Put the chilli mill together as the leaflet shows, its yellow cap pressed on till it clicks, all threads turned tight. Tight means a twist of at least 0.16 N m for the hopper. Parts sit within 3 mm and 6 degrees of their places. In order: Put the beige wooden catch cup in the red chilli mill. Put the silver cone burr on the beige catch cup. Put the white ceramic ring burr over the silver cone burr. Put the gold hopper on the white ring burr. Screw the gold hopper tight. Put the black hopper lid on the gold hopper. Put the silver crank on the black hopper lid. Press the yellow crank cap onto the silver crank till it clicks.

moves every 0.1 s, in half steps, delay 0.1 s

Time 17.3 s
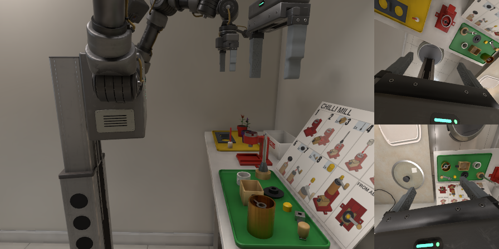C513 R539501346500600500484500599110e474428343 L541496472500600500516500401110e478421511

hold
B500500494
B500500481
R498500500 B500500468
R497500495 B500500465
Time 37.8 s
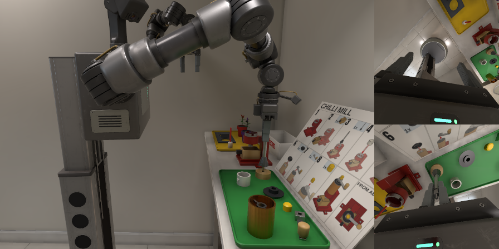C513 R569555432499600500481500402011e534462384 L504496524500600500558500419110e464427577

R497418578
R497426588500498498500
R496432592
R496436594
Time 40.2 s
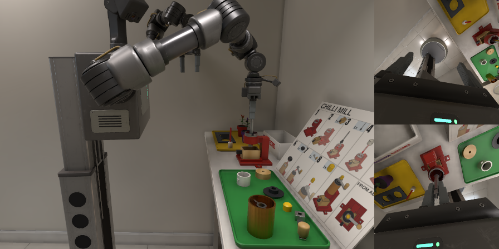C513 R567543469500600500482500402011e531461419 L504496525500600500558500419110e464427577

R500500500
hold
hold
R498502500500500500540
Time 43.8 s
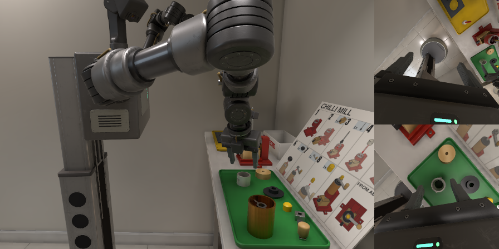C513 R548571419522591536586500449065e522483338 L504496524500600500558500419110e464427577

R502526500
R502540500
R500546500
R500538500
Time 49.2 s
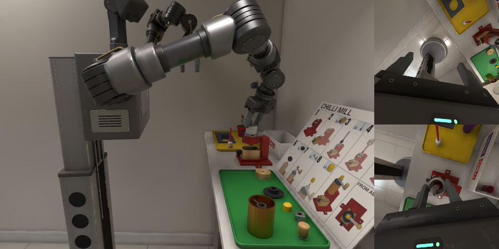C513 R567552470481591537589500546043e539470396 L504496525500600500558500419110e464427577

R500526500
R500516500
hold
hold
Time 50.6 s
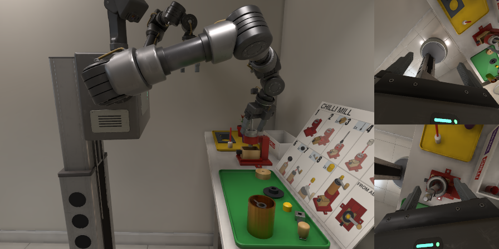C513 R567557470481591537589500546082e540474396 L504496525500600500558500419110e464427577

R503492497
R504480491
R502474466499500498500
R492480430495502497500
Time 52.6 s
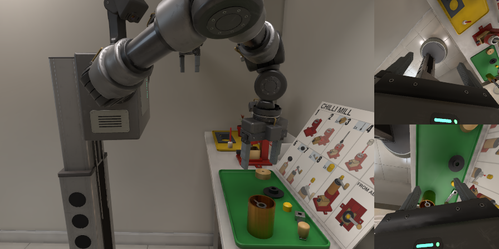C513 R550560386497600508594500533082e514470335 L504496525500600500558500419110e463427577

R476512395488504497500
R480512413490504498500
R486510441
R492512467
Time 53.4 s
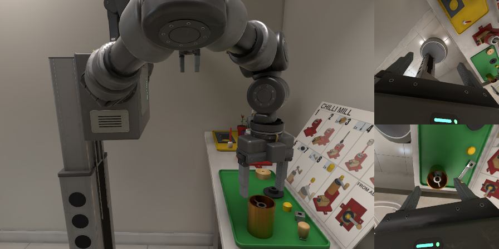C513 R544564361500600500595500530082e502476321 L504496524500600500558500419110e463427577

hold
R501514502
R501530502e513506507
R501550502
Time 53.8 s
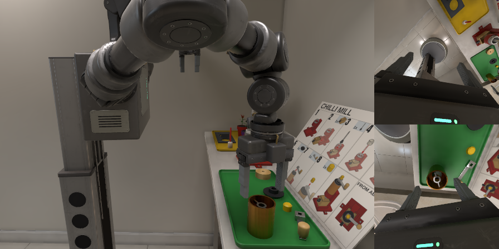C513 R544564361500600500595500530082e502476321 L504496525500600500558500419110e463427577

R502556500
R500548500
R500530500500500500500
R500512500e502512499
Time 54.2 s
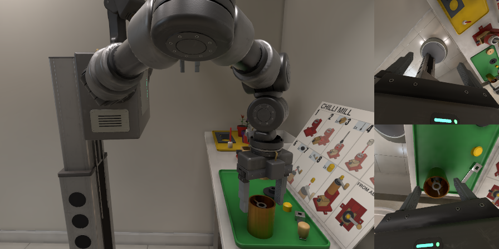C513 R544574361500600500595500530082e505480322 L504496525500600500558500419110e464427577

Re500510498
hold
hold
hold
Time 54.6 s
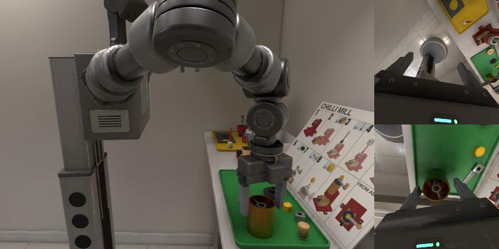C513 R544576361500600500595500530082e505482322 L504496525500600500558500419110e464427577

R500500500500500500464
hold
hold
hold
hold
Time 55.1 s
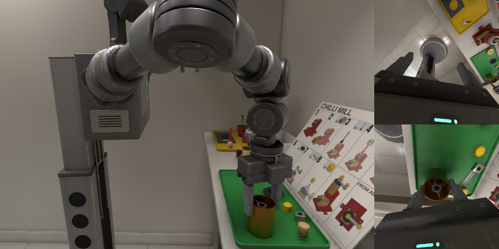C513 R544576361500600500595500530059e505482322 L504496525500600500558500419110e464427577

hold
R500492502
R499478504
R505460520500496500500
R513442548500492500500
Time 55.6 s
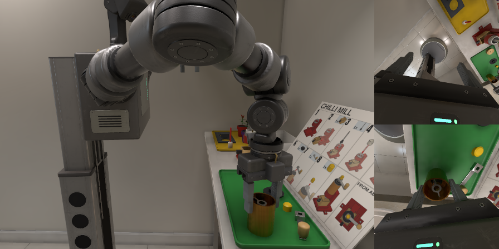C513 R544573362500600500595500530059e505481322 L504496524500600500558500419110e464427577

R519430575500486500500
R521428590500484502500
R524430594500482500500
R526434597500482500500e542444574
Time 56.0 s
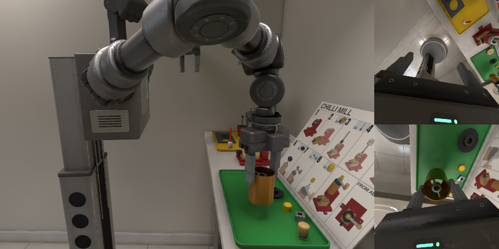C513 R547562373500600500593500537059e510473329 L504496524500600500558500419110e464427577

R524434596500482500500e538444579
R524432596500480500500e533444582
R523432598500480500500e529450583
R523432598500480500500e525452584
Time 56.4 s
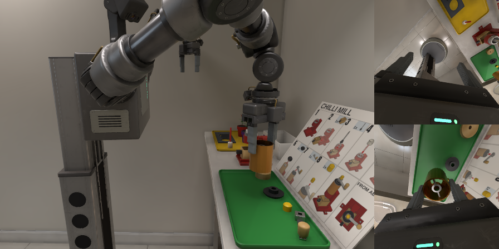C513 R552550391500600499588500548059e518463344 L504496524500600500558500419110e464427577

R524434596500480500500e515444590
R526432597502478500500e507436596
R526432595500478500500e503442597
R524432596500478498500e503454597
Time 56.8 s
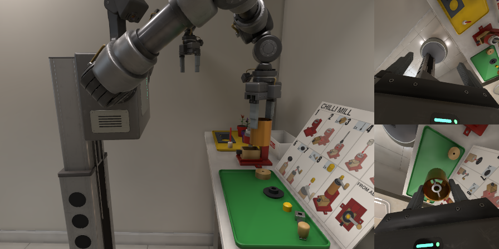C513 R558536412499600500579501561059e522452361 L504496524500600500558500419110e464427576

R524436596500480498500e503464597
R525438601502480500500e499468603
R527444601500480500500e497472613
R526452603500482500500e487470620
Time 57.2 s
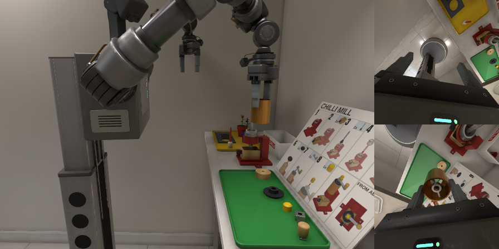C513 R562525428500600500571500570059e522444380 L504496525500600500558500419110e464427577

R527460608500482498500e483478628
R528470612500482498500
R527484610500482498500
R527492601500486500500
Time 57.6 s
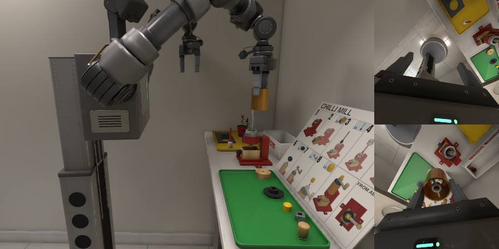C513 R567517448500600500562500578059e520441404 L504496525500600500558500419110e464427577

R521498581500490500500
R515500557500492500500
R509500531
R503498511
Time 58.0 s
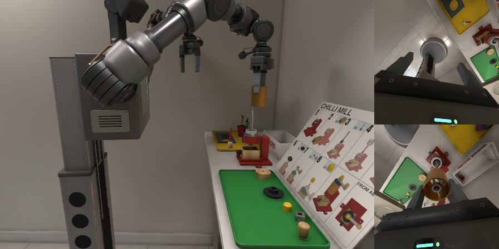C513 R572516466500600499555501583059e518445424 L504496525500600500558500419110e464427576

R500498500502500499500
hold
hold
hold
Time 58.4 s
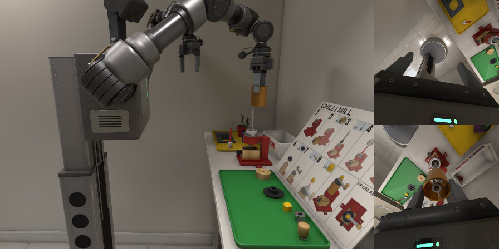C513 R572516466500600500555500583059e518446426 L504496524500600500558500419110e464427577

hold
R490500508
R480508514
R473536516
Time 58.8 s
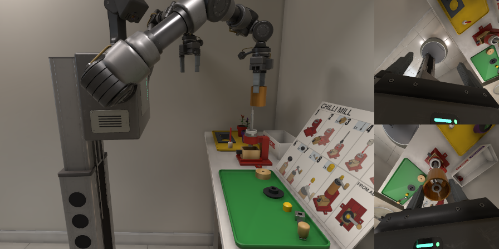C513 R571517467500600500555500583059e518446425 L504496525500600500558500419110e464427577

R479564511
R488586507
R495590503500500502500
R500584500
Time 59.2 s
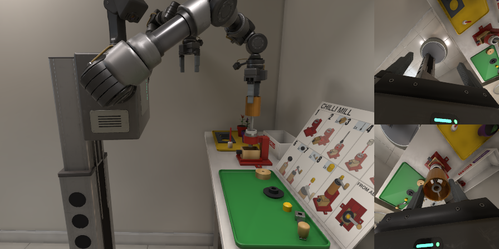C513 R568529470500600500555500583059e522449422 L504496525500600500558500419110e463427577

R498572500
R498554500
R498536500
R500516500
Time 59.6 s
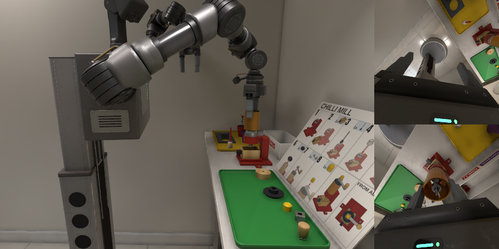C513 R567542469499600500555501583059e528456421 L504496525500600500558500419110e464427577

hold
R500500500
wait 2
R498506500
R499512498500500498500
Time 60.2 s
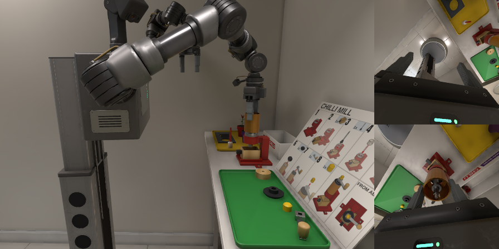C513 R567543470500600500555500583059e529457421 L504496525500600500558500419110e464427577

R499518498
R500516500500504498500
R498510500500524500500
R500504500500552500500
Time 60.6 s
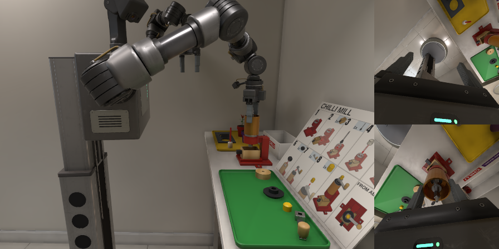C513 R567546469500600500556500583059e530459420 L504496525500600500558500419110e464427577

R500504500500584500500
R498504500500610500500
R498504500500626500500
R498504500500630500500e510516494
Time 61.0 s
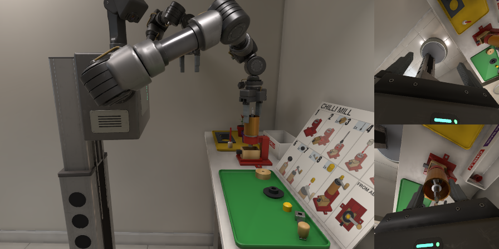C513 R567546469500600500587500549059e531462419 L504496525500600500558500419110e464427577

R498504500500630500500e503506495
R498504500500630500500e500500500
R498504500500628500500e502504499
R498504500500628500500e503506497
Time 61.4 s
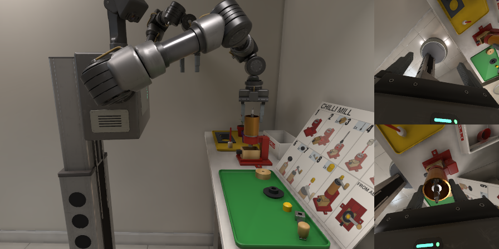C513 R567547469500600499595500468059e533464419 L504496525500600500558500419110e464427577

R498504500500628500500e500500498
R498504500500630498500e499498498
R498504500500630498500e500500498
R498504501500630498500e500502498
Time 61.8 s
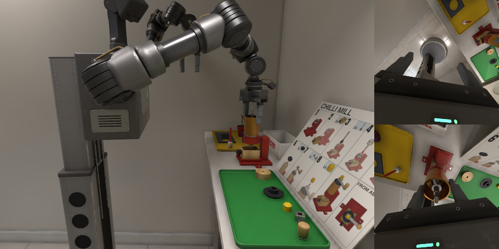C513 R567547469500600500540500408059e533464419 L504496525500600500558500419110e464427577

R498504501500630500500e502502500
R500504502500630500500e500502498
R500504502500628500500e502504499
R500504502500628500500e500502500
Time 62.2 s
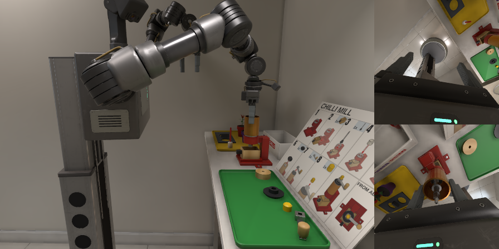C513 R567547469500600500458500409059e533464419 L504496524500600500558500419110e464427577

R500504502500630500500e502506499
R500504500500628500500e502504499
R500504500500628500500e500502498
R500504500500630500500e499498498
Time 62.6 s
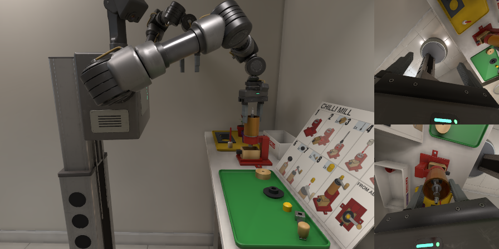C513 R567547469500600500405500470059e533464419 L504496524500600500558500419110e464427577

R500504500500630500500e500502498
R500504500500628500500e502502499
R500504500500628500500e502502499
R500504500500624500500e502504499
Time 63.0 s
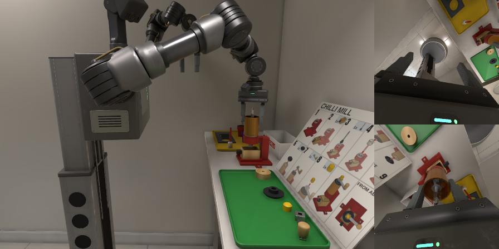C513 R567547469500600500409500541059e533464419 L504496525500600500558500419110e464427577

R500504500500604500500
R500504500500578500500
R500504500500544500500
hold
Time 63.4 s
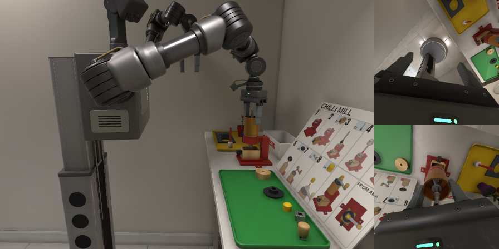C513 R567547469500600500461500592059e533466418 L504496525500600500558500419110e464427577

hold
hold
R500504500500502500512
hold
hold
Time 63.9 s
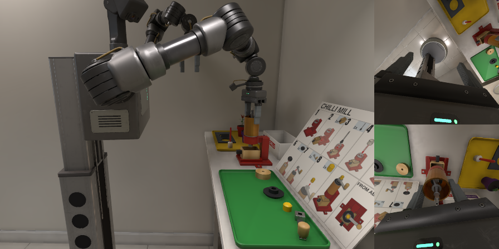C513 R567547469500600500473500596059e534466418 L504496525500600500558500419110e464427577

hold
R500500500500486500500
R498498500500462500500
R498498500500430498500
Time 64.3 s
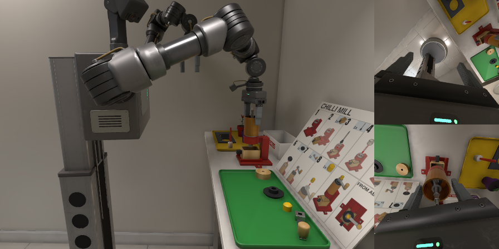C513 R567548469500600500472500596071e534466418 L504496525500600500558500419110e464427577

R500500500500398500500e486474507
R500500500500380500500
R500498500500370500500
R498498500500370500500
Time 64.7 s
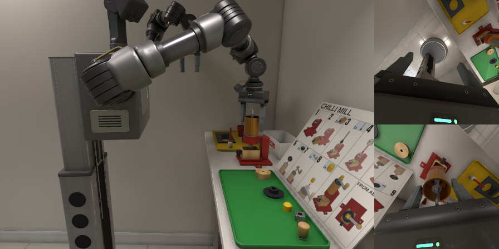C513 R567548469500600500423500564071e532462419 L504496525500600500558500419110e464427577

R500500500500370500500e478470513
R500500500500370500500e483478510
R498500500500370500500e490486506
R500500500500368500500e498496500
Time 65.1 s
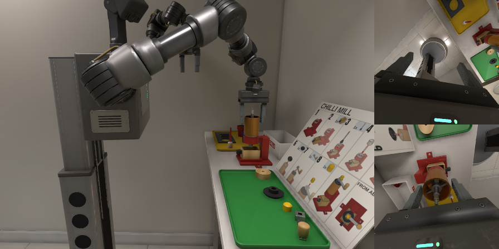C513 R567548469500600500401500485071e528457421 L504496525500600500558500419110e464427577

R500500500500370500500e500498500
R500500500500370500500e500500498
R500500500500370500500e500500498
R500500498500368500500e500500498
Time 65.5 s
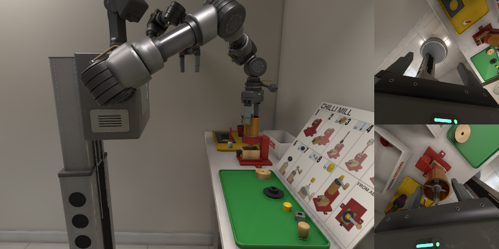C513 R567548469500600500438500422071e528457421 L504496525500600500558500419110e464427577

R500500498500370500500e500500498
R500500500500370500500e498498500
R500500500500370500500e498498500
R500500500500384500500e498498500
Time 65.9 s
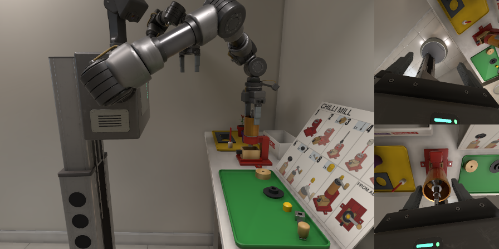C513 R567548469500600500529500404071e528457421 L504496525500600500558500419110e464427577

R500500500500408500500e500502498
R500500500500440500500
R500500500500470500500
hold
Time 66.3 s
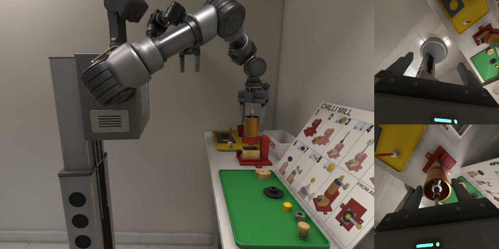C513 R567548469500600500578500437071e528457421 L504496525500600500558500419110e464427577

hold
hold
R498498500500500500474
hold
hold
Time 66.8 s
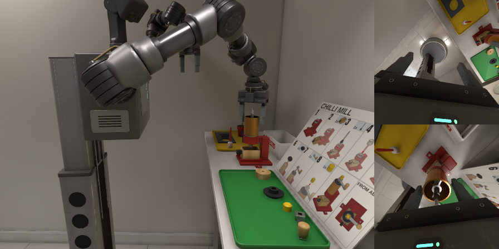C513 R567548469500600500582500443071e528457421 L504496525500600500558500419110e464427577

hold
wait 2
R500500500500512500500
R498500500500534500500
R498500500500566500500
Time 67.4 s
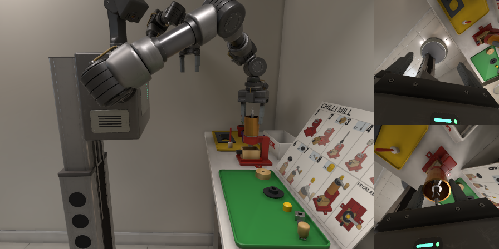C513 R567548469500600500581500442060e528457421 L504496525500600500558500419110e464427577

R498500500500594500500
R498500500500612500500
R498500500500618500500
R500500500500622500500
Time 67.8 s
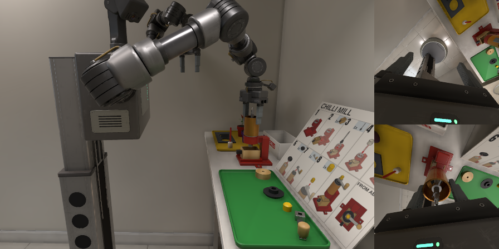C513 R567548469500600500549500413060e530460420 L504496525500600500558500419110e464427577

R498500500500620500500
R500500500500620500500e507512496
R500500502500620500500e500500498
R500500502500622500500e498498500
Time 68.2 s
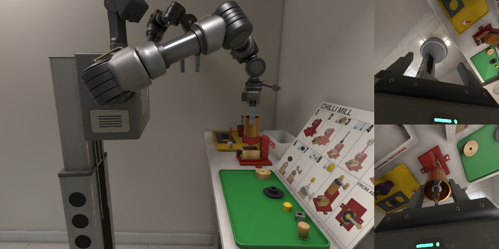C513 R567548469500600500463500407060e533465419 L504496525500600500558500419110e464427577

R500500502500620498500e500500500
R500500502500622498500e498498500
R500500500500620498500e500500498
R500500500500620498500e500500498
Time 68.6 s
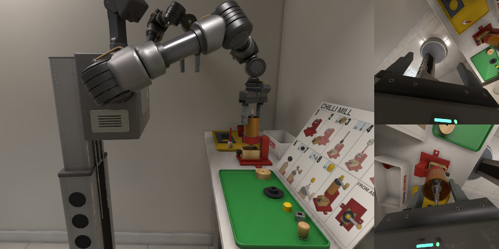C513 R567548469500600500408500461060e533465419 L504496524500600500558500419110e464427577

R500500500500622500500e500498500
R500500500500622500500e500500500
R500500500500622500500e500500500
R500500500500620500500e502502500
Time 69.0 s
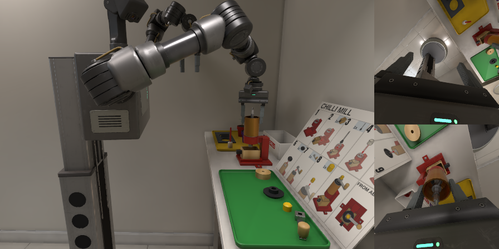C513 R567548469500600500408500538060e533465418 L504496525500600500558500419110e464427577

R500500500500622500500e502502500
R500500500500608500500
R500500500500588500500
R500500500500558500500
